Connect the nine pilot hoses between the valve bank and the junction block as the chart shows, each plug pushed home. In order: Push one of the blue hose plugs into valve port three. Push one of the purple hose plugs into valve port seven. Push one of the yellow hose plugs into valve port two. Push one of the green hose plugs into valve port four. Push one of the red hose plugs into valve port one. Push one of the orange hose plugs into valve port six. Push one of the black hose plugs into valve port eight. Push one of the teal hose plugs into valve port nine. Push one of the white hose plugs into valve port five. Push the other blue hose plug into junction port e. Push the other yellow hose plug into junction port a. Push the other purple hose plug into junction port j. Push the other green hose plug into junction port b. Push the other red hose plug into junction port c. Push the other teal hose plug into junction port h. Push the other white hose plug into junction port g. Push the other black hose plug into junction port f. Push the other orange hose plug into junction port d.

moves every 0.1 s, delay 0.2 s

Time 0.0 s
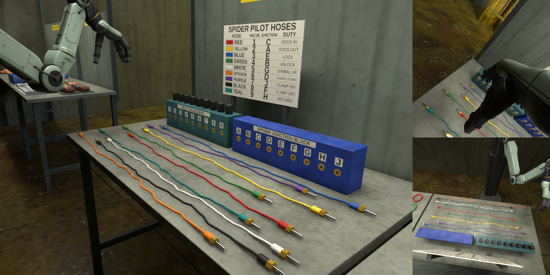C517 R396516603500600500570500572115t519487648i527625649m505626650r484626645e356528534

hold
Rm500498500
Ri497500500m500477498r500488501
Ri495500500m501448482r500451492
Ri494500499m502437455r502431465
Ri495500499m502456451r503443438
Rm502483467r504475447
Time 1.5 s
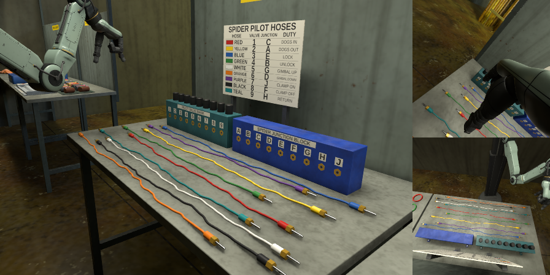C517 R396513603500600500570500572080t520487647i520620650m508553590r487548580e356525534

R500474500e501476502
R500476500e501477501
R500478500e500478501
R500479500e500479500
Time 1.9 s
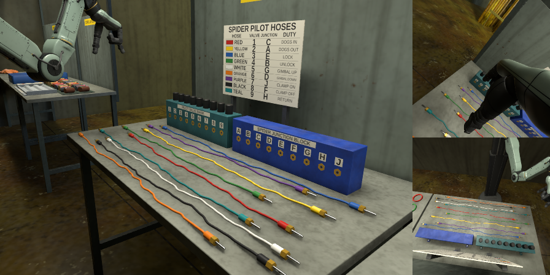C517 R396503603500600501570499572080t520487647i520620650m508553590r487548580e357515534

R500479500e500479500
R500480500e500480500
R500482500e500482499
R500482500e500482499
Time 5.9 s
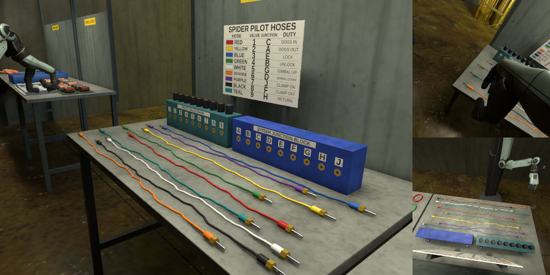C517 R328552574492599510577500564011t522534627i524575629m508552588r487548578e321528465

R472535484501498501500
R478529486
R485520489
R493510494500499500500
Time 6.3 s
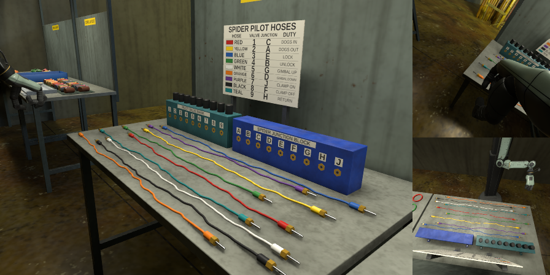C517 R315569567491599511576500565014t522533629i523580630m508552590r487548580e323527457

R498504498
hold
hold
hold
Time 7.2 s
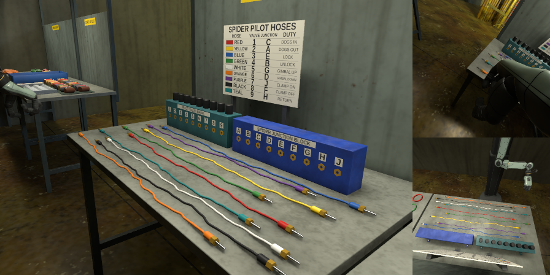C517 R317572568492599511577499564014t522533629i523580630m508552590r487548580e327527458

B544499471
B549499467
B554498463
B558498460
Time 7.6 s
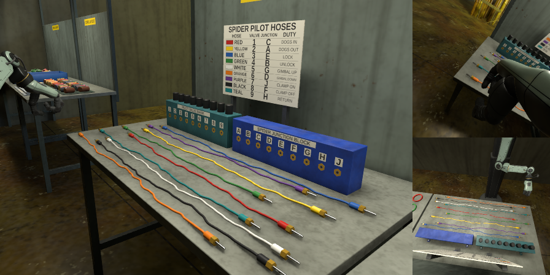C517 R340572579493599511582499558014t522533629i523580630m508552590r487548580e341527469

B560498460
B561498459
B560498459
R500499499 B559498460
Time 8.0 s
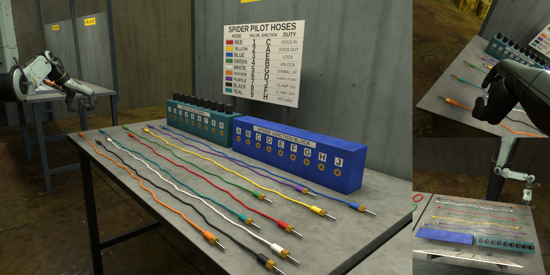C517 R379572593494599512589500546014t522533629i523580630m508552590r487548580e363527482

B556498462
B551498465
B546498469
B540499474
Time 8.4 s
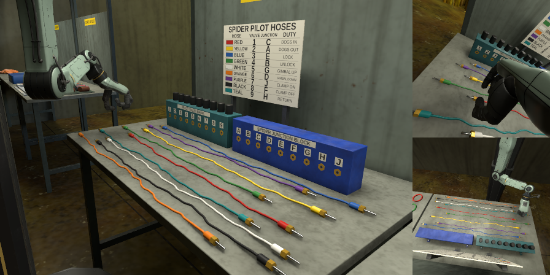C517 R410572599495599513593500536014t522533629i523580630m508552590r487548580e385527492

B532499479
B524499483
R497499500 B516499490
B507499496
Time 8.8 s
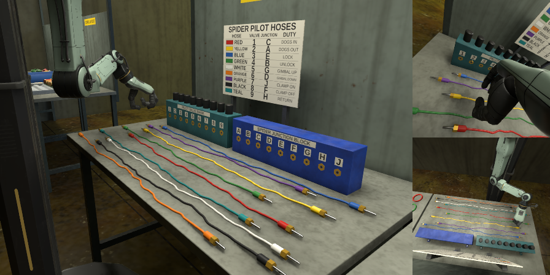C517 R434572602496599513596500529014t522533629i523580630m508552590r487548580e398527497

hold
hold
R501491504501503500500t500498500i499501500 B500500500
R505487511502505500500
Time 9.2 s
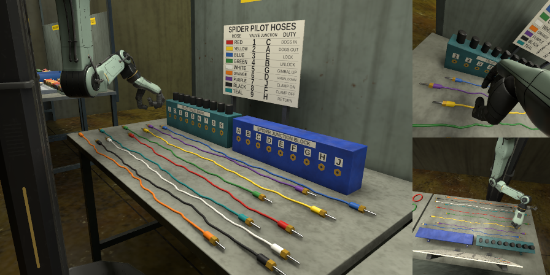C517 R437572602497599513596500528014t522533629i523580630m508552590r487548580e400527498

R510499523503507499500i500501500
R512515531504509499500
R512523533504510499500
R512526532505509498500
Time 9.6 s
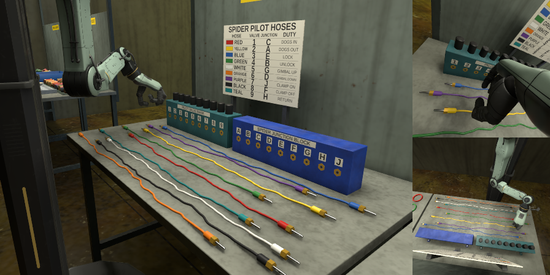C517 R440570610498599517598498519016t522531629i523581630m508552590r487548580e401528507

R511530528505508498500
R510532522505508499500
R506529513504506499500
R502523505503504499500
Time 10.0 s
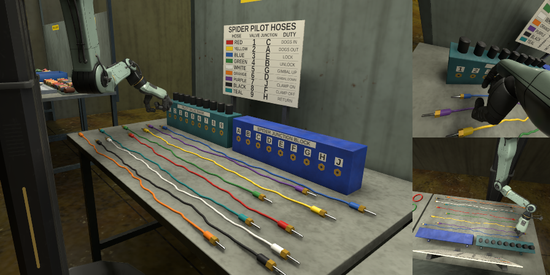C517 R445583623503597523600496506017t522531629i523581630m508552590r487548580e403527520

R500513501
hold
R500500499
hold
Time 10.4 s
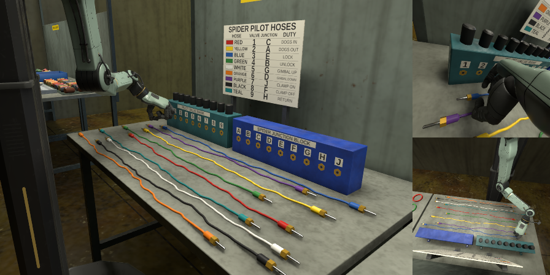C517 R447591626505596526600495500017t522531629i523581630m508552590r487548580e403526522

hold
hold
R502507504
R505514508
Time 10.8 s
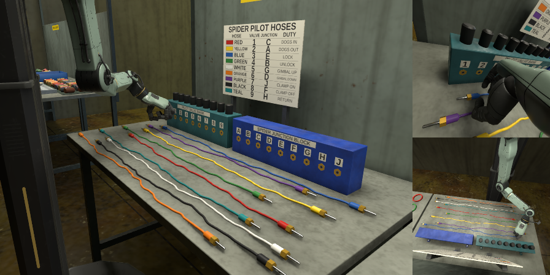C517 R447591625505596526600495500017t522531629i523581630m508552590r487548580e403526521

R506518508
R505519506
R503518503
R501513500t500502500i500498500
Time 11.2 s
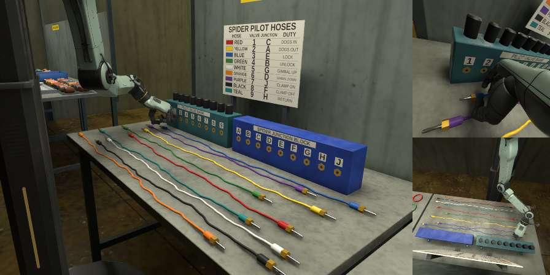C517 R449599629505596526600495500017t522531629i523582630m508552590r487548580e404525526

R500507499500501500500t500505500i500495500
hold
Ri501495500
Ri501495500
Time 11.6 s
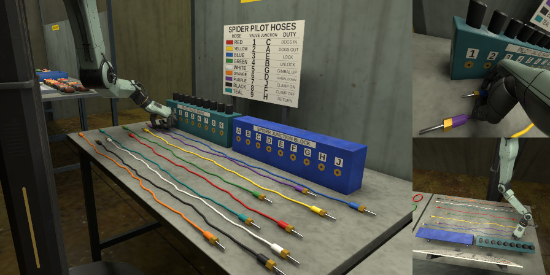C517 R449602629505596526600495500012t522534629i523578630m508552590r487548580e404525528

Rt500502499i501495500
R500500500500501501500t500503499i500495500
Rt500501499i500498499
Rt501505498i501495498m500500497r500500497
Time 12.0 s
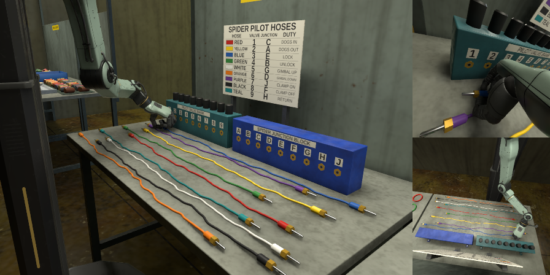C517 R449602629505596526600495499008t522536629i524572631m508552590r487548580e404525528

Rt501509497i502492496m500499496r500500496
Rt501510496i502491496m500500496
Ri501491496m500500496r500500496
Rt500509496m500500496
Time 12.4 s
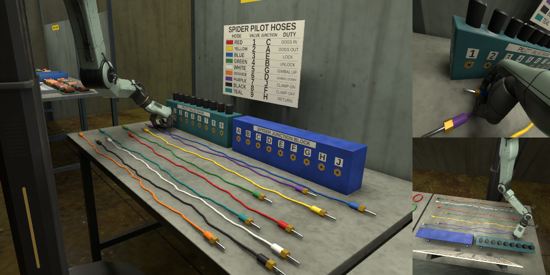C517 R449602629504596526600496499004t523538628i525570630m508552586r487548576e404525528

Rm500500496r500500497
Rt500509496i502490495m500500496r500501497
hold
R500499500m500500496r500501497
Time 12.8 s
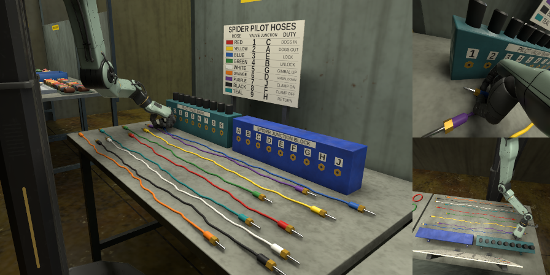C517 R449602629504596526600496499003t523539628i524570631m508552581r487549572e404525528

R500497500
R500493500t501510496m500501498r500501497
R500489499
R498482498
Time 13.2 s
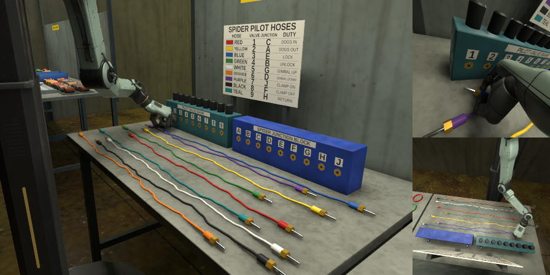C517 R449600629505596526600496499003t523539628i524570631m508553577r487550569e404525528

R497478498500499499500m500501499r499501499
R498485499
hold
hold
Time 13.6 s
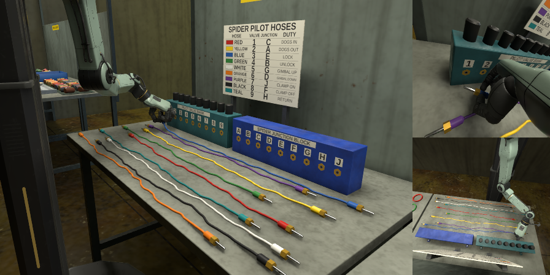C517 R448593628505596526600495500003t523540628i524570631m508554576r486551567e404526525

hold
hold
hold
R500487499500503501500
R500476499500506502500
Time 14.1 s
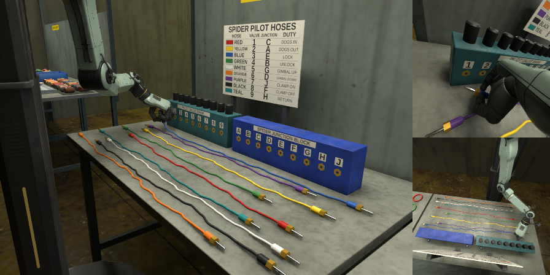C517 R448593628505596526600495500003t523540628i524570631m508554576r486551567e404526525

R500476496500510504500
R500482492501514506500
R500489489501516506500
R499495488501516506500
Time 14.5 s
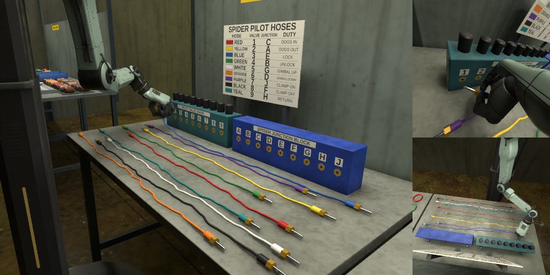C517 R448585627504596526599499488003t523540628i524570631m508554576r486551567e404525526

R499498487501515506500
R499499487500515506500
R499499487500516506500
R499499488500516505500
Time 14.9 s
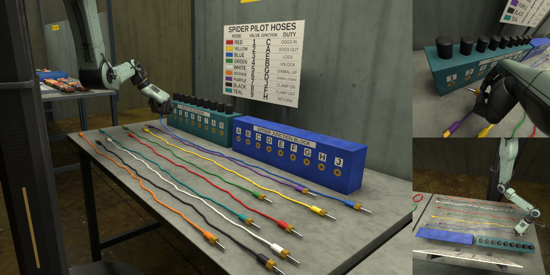C517 R448582621502596528593509465003t523540628i524570631m508554576r486551567e404525527

R500499487499516505500
R499499487499516505500
R499499487499516504500
R499499487499516504500
